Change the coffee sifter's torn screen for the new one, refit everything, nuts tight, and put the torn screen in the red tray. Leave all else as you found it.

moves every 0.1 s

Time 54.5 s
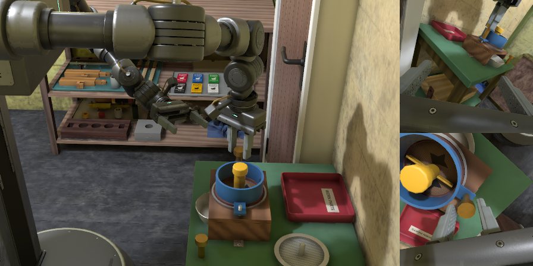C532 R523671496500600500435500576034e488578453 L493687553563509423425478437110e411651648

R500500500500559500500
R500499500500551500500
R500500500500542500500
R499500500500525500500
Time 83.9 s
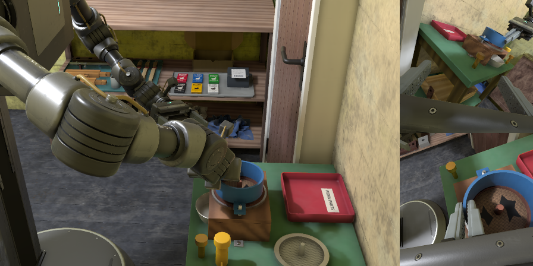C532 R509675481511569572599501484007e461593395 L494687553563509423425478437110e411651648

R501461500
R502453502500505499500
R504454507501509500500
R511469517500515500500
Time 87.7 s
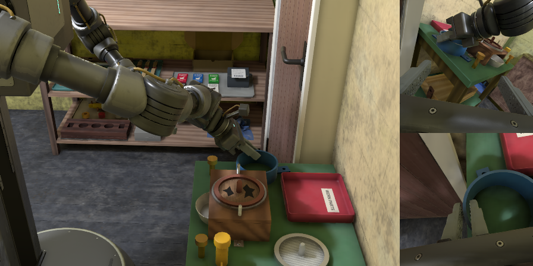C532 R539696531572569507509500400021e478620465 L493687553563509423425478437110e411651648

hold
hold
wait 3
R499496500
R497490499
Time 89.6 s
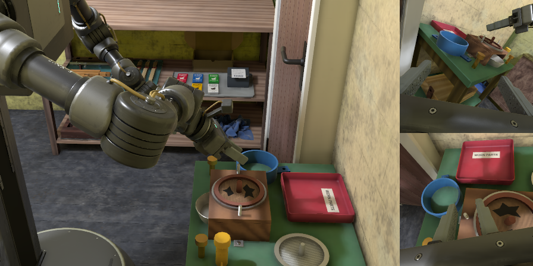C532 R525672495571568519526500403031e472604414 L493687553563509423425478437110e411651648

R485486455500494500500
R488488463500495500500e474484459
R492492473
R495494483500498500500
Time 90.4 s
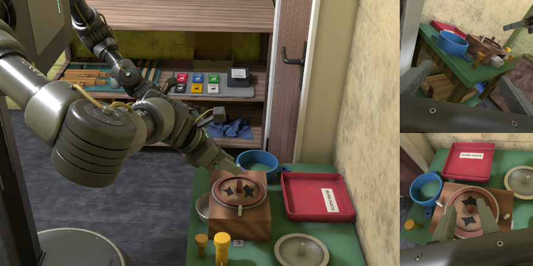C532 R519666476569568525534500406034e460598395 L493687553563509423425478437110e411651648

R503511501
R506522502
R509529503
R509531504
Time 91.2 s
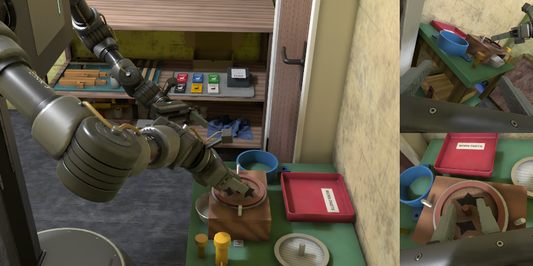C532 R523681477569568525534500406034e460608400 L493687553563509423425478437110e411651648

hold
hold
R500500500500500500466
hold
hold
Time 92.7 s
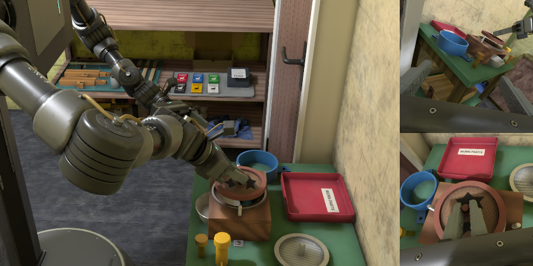C532 R525673478569568525534500406012e462603399 L493687553563509423425478437110e411651648

R545491510500503500500e523491525
R558507513500504500500
R561512514500504500500
R560513514500503500500
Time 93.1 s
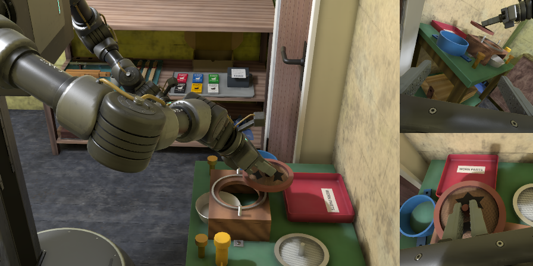C532 R543673482570568521529500404012e471602410 L494687553563509423426478437110e411651648

R560512514500503499500
R559513514500503499500
R557516513500503499500
R546522510500503500500
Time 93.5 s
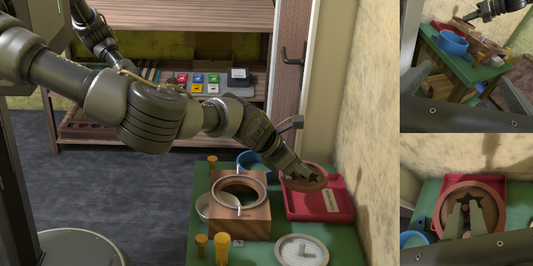C532 R566678487570568519526500403012e479605429 L493687553563509423425478437110e411651648

R533527507500503500500
R516526504
R506519501
R501511499
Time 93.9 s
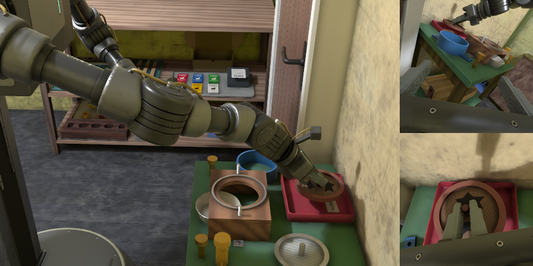C532 R575687489571569517523500403012e480611442 L493687553563509423425478437110e411651648

hold
R500500500
hold
hold
R500502500
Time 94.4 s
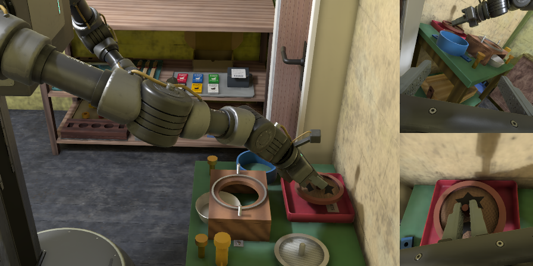C532 R575688489571568517523500403012e480612443 L493687553563509423425478437110e411651648

R500506500
R499509500
R499510500
R499509501
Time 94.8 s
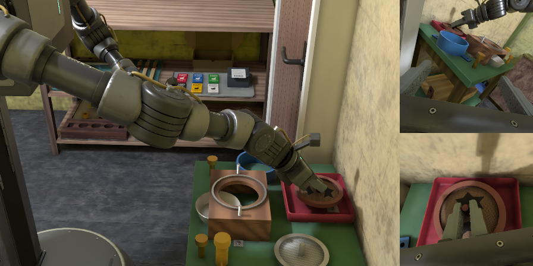C532 R575691489571568517523500403012e479614444 L493687553563509423425478437110e411651648

R500509501
R501509500
R500510500
R500509500
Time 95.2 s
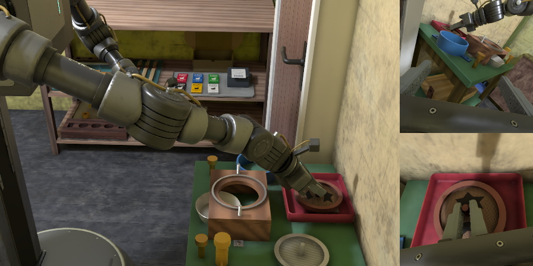C532 R575694489571568517523500403012e479617447 L493687553563509423425478437110e411651648

R500507501500501499500
R500504501
hold
hold
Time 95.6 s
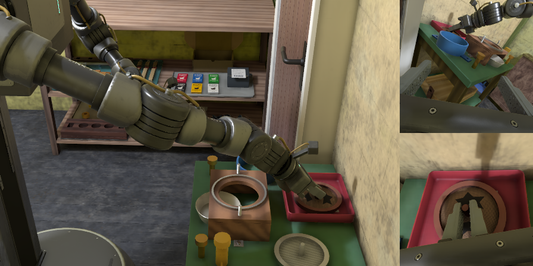C532 R575697490571568517523500403012e478618449 L493687553563509423425478437110e411651648

hold
R500502499500500500521
hold
hold
hold
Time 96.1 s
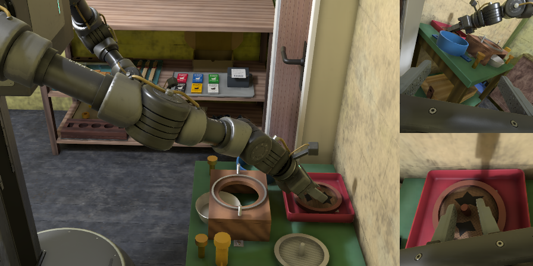C532 R575697490571568517523500403033e478618449 L493687553563509423425478437110e411651648

hold
hold
R498495500
R496489499
R493477497500499500500
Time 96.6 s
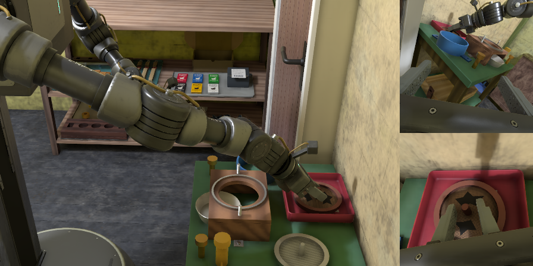C532 R574696489571568516523500403033e479617447 L493687553563509423425478437110e411651648

R489470494500497500500
R484470480500495500500
R480478465500493500500
R478488452500491500500
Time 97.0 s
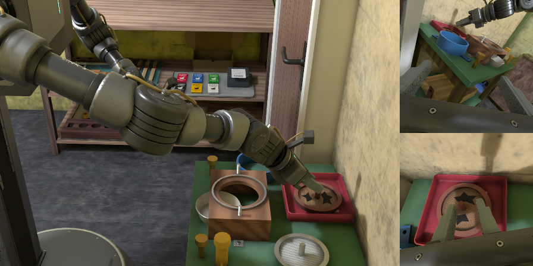C532 R569685483571568520528499404033e478610430 L493687553563509423425478437110e411651648

R478494447501491500500
R477497445501491501500e478486447
R478497446500491501500
R478496447500491500500
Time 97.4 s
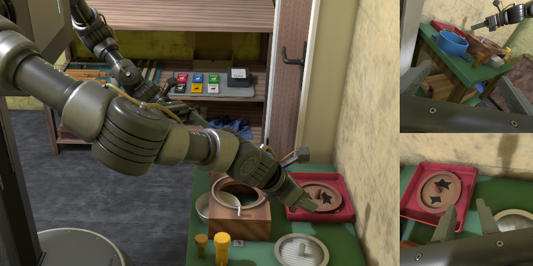C532 R561683463567568528539500408033e470605410 L493687553563509423425478437110e411651648

R478497448500492500500
R480497452500493500500
R483498459500494500500
R488498472500495500500
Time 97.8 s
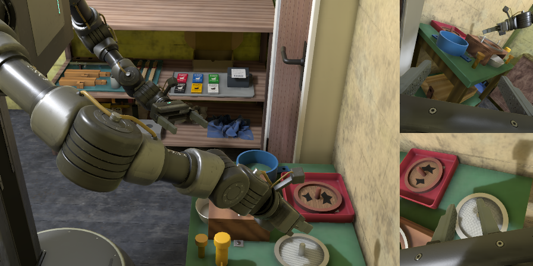C532 R554682447565568534546500411033e461601397 L493687553563509423425478437110e411651648

R492499482
R497499492500498500500
hold
hold
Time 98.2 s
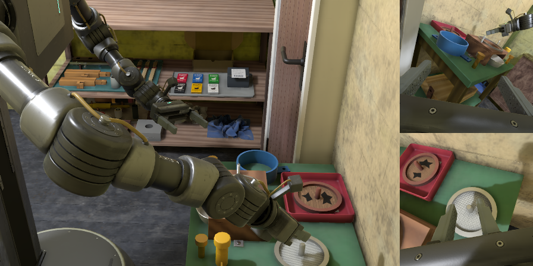C532 R551682440564568536550500413033e458601394 L493687553563509423425478437110e411651648

R500500500
hold
R500503500
R502507501
R504516503
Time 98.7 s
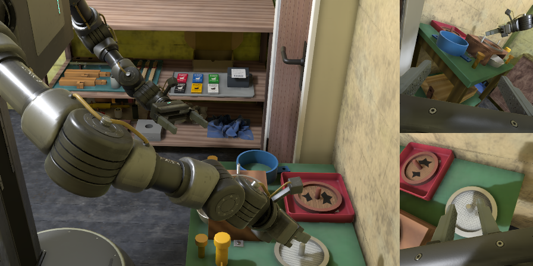C532 R551683440563568536550500413033e458601394 L493687553563509423425478437110e411651648

R508525505
R508531505
R508528505
R506522503
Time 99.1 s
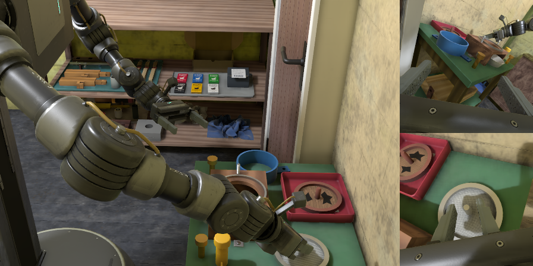C532 R554693442563568536550500413033e461608401 L493687553563509423425478437110e411651648

R504515503
R503509502
hold
hold
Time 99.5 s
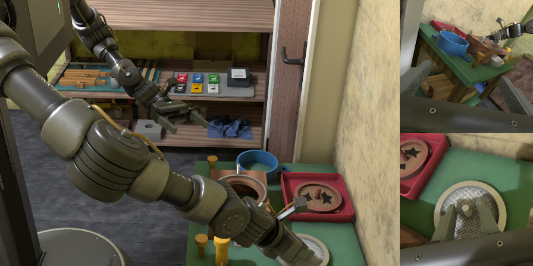C532 R556697443564568536550500413033e463612404 L493687553563509423425478437110e411651648

hold
R500500500500500500467
hold
R500500500
hold
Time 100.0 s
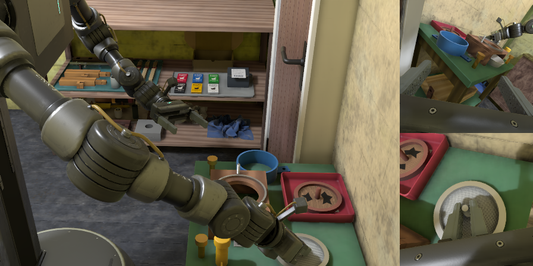C532 R556697443564568536550500413012e463612404 L493687553563509423425478437110e411651648

hold
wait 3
R500495500
R500488500
R500475500500501500500
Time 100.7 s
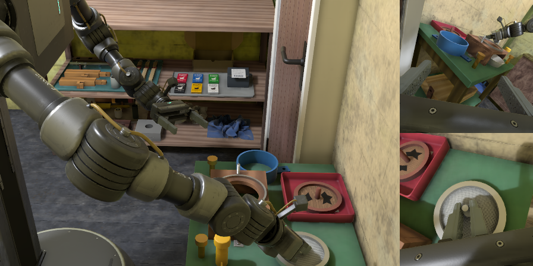C532 R556695443563568536550500413012e462611403 L494687553563509423425478437110e411651648

R500465500500502500500
R498453503500503500500e496467481
R493448507500504500500e495465480
R485450516500505500500e493468481
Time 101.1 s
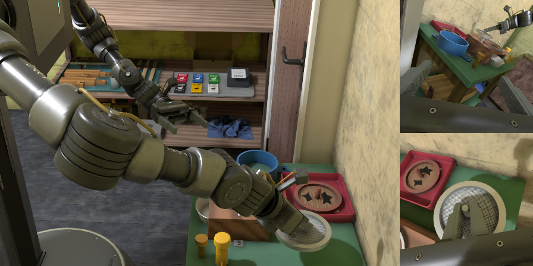C532 R555681444565568534547500411012e461600397 L494687553563509423425478437110e411651648

R476460526500505500500e491477484
R468474536501504500500e494486490
R464485541501504500500e497496496
R461495543500504500500e501501501
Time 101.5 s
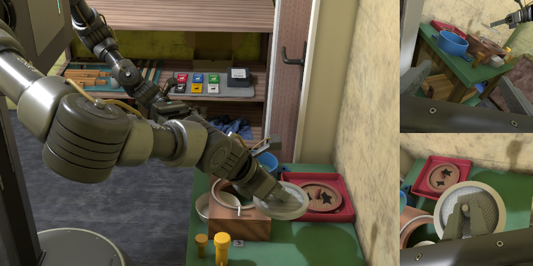C532 R542669457567568529540500408012e459594392 L493687553563509423425478437110e411651648

R461497544500504500500
R461499543500503500500
R462500542500503500500
R470508534500503500500
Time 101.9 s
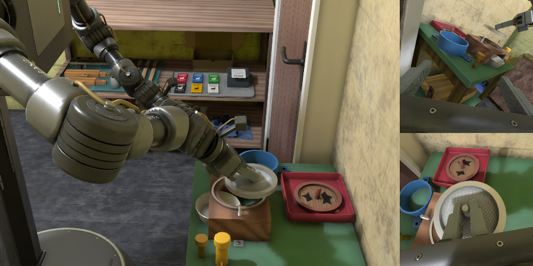C532 R528669473568568526536499407012e461596395 L493687553563509423425478437110e411651648

R478517524500503500500
R489520512
R495518505
R499512500
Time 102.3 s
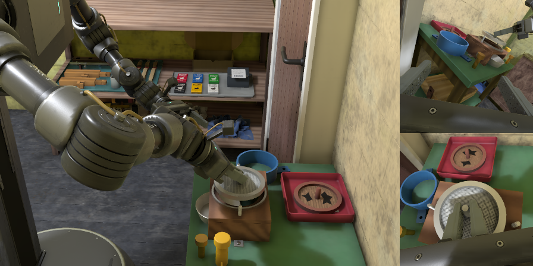C532 R524675477569568524534500406012e463602399 L493687553563509423425478437110e411651648

R500509500
R500507500
R500506500
hold
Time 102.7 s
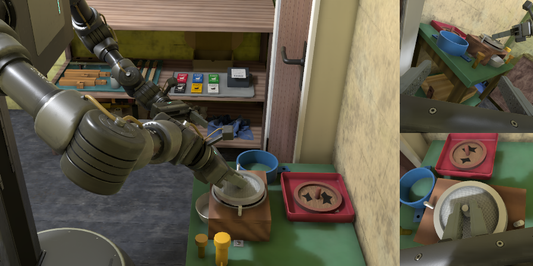C532 R524678477569568525534500406012e462605400 L493687553563509423425478437110e411651648

hold
hold
R500502500
R500505500
R500508500
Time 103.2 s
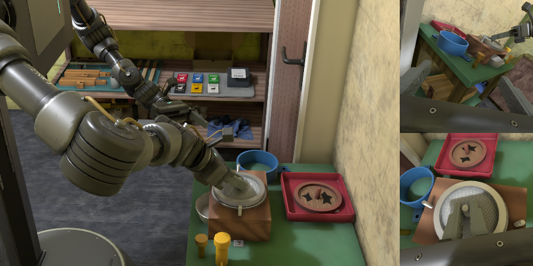C532 R524680477569568525534500406012e462605400 L493687553563509423425478437110e411651648

R499508500
hold
hold
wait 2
R500501500500500500521
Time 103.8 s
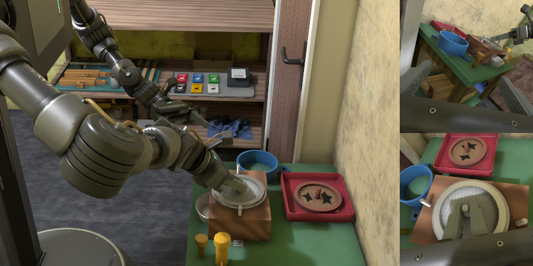C532 R524681477569568525534500406012e462607400 L493687553563509423425478437110e411651648

hold
hold
hold
hold
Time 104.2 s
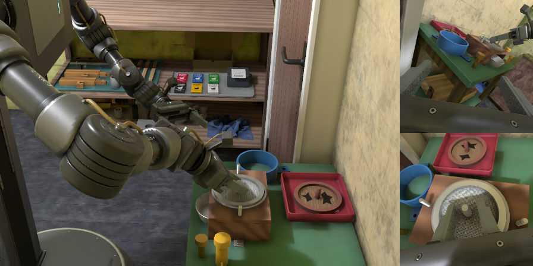C532 R524682477569568525534500406033e462607400 L493687553563509423425478437110e411651648

hold
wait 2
R499495499
R497488499
R494476499500501500500e502483495
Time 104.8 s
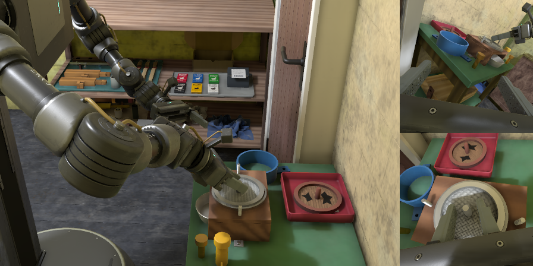C532 R523679477569568525534500406033e461606400 L493687553563509423425478437110e411651648

R492469503500503500500
R498476521500505500500
R506491541500507501497
R513503554500507501500
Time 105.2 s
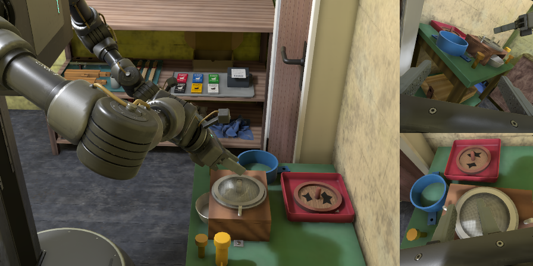C532 R523672486570568520528500404033e467602405 L493687553563509423425478437110e411651648

R515509558500507500500
R515511558500507500500e527519570
R514511558500507500497
R515510557500507500500
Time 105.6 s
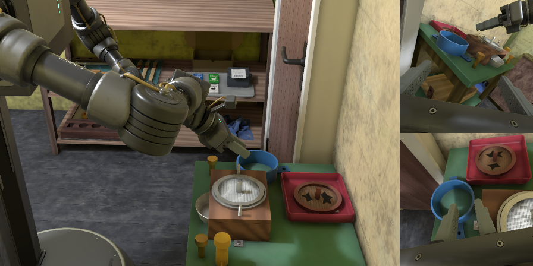C532 R528675505571568515520500402027e478608430 L493687553563509423425478437110e411651648

R514511556499507500500
R513510551500507500500
R510508543500506500500
R508506531500504500500
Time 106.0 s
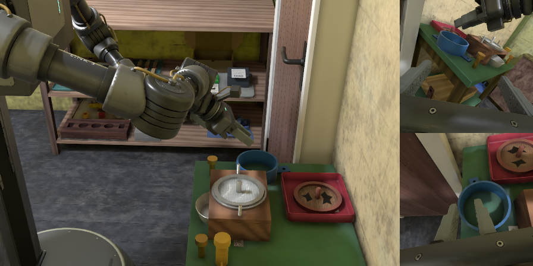C532 R533679525572569508511500401027e480615453 L493687553563509423425478437110e411651648

R505504520500502500500
R503501510
hold
hold
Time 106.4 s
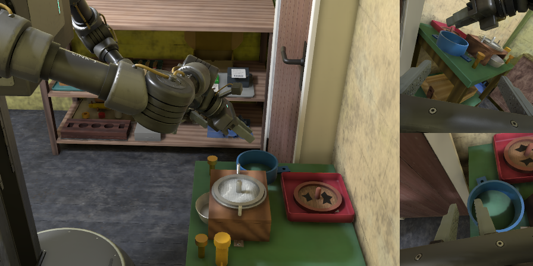C532 R534680530572569507509500400027e480616460 L493687553563509423425478437110e411651648

hold
R501505499
R503512500
R507522500
R510528501
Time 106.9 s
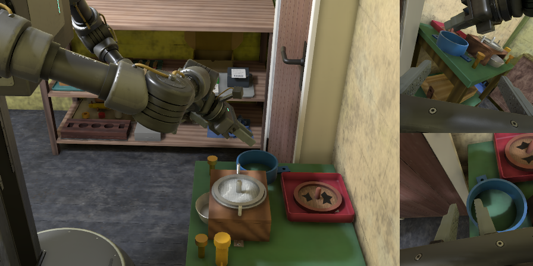C532 R535684530572569507509500400027e480616461 L493687553563509423425478437110e411651648

R510529500
R508525501
R505518500
R504512500
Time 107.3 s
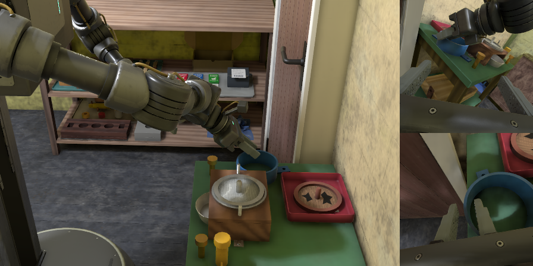C532 R539694531572569507509500400027e479618465 L493687553563509423425478437110e411651648

R502506500
hold
hold
R500500500500500500473
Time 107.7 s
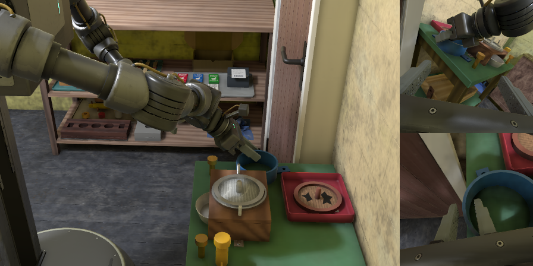C532 R539695531572569507510500400027e479618465 L493687553563509423425478437110e411651648

hold
hold
hold
hold
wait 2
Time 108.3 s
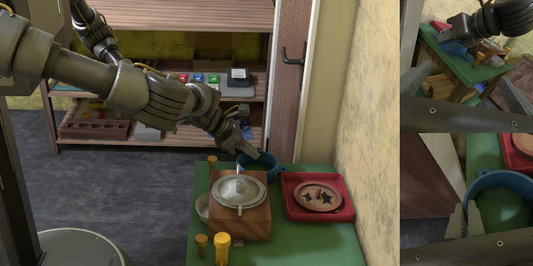C532 R539695531572569507509500400007e479618465 L493687553563509423425478437110e411651648

hold
R499494500
R499488500499499500500
R500477501500494500500
R500469501500489500500
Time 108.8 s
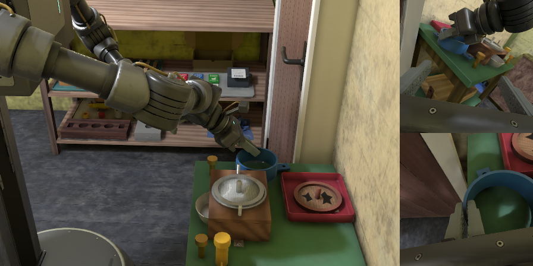C532 R539693531572569508510500401007e480616464 L494687553563509423425478437110e411651648

R499461500500484500500
R496458497499481500500
R494459492499479500500
R491463487500479500500
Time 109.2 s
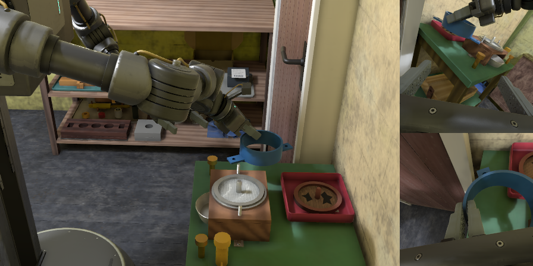C532 R538677530568569525534500406007e484604451 L493687553563509423425478437110e411651648

R488469481500479500500e501467452
R485474475500479500500e497468451
R482478469500479500500
R480482465500479500500
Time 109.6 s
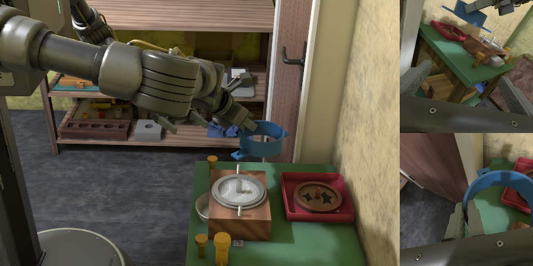C532 R533667521559569542558500419007e483593433 L493687553563509423425478437110e411651648

R478484461500479500500
R477485459500478500500
R477485458500478500500
R476486459500478500500
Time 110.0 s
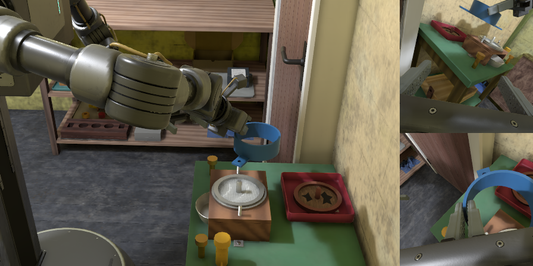C532 R526661509547569555576500435007e475586413 L493687553563509423425478437110e411651648

R476486458500479500500
R476486459500479500500e473483462
R477486458500479499500e474482466
R477488459500479500500e476482471
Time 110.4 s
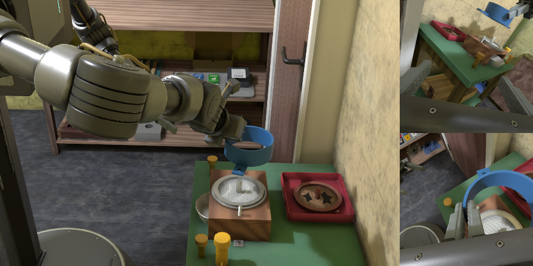C532 R516656491528569567592500461007e465580397 L493687553563509423425478437110e411651648

R481499466500479500500e483491482
R486512476500481500500e494500493
R492528487500487500500e502513502
R497536495e505519506
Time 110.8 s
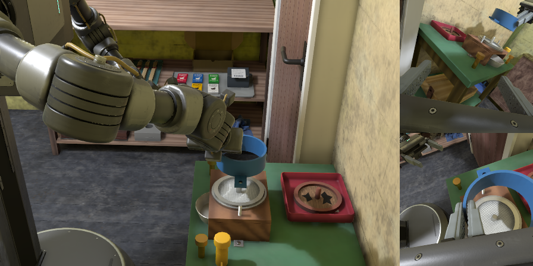C532 R510659481511569572599500484007e461579393 L493687553563509423425478437110e411651648

R499533499
R500523500
R500512499
R499510500
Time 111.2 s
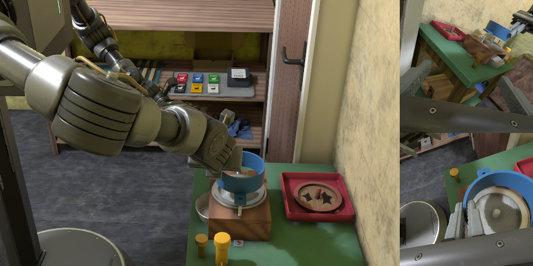C532 R510669481510569572599501485007e463585395 L493687553563509423425478437110e411651648

R500507500500500499500
R500506500
hold
hold
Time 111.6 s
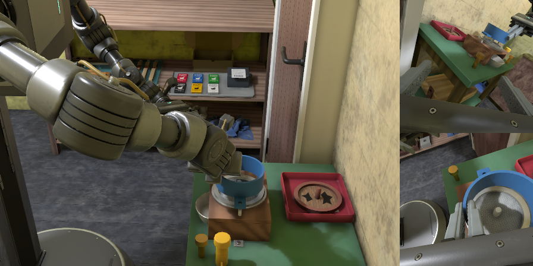C532 R509671481511569572599500485007e463587395 L493687553563509423425478437110e411651648

R500499500
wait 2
R500502500
R500505501
R500509501
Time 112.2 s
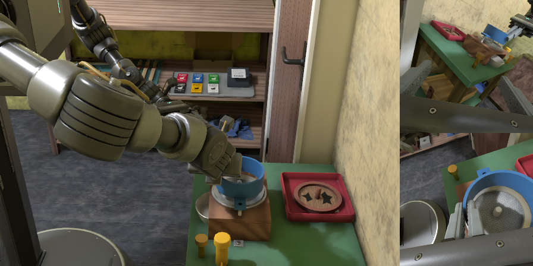C532 R510672481511569572599500485007e463587396 L493687553563509423425478437110e411651648

R500510500
R500510500
R500508499
R500505500
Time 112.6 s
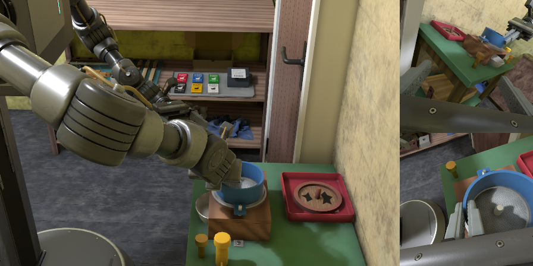C532 R510676481511569572599500486007e464590397 L493687553563509423425478437110e411651648

hold
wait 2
R500501500500499500520
hold
hold
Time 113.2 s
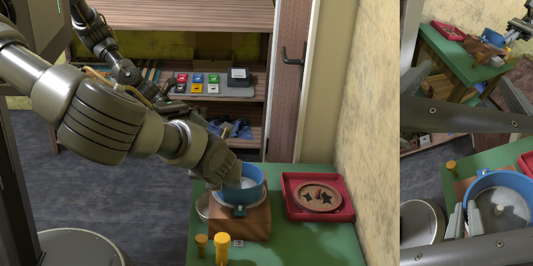C532 R510676481510569572599500486013e464590397 L493687553563509423425478437110e411651648

R500501500
hold
hold
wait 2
R500495499
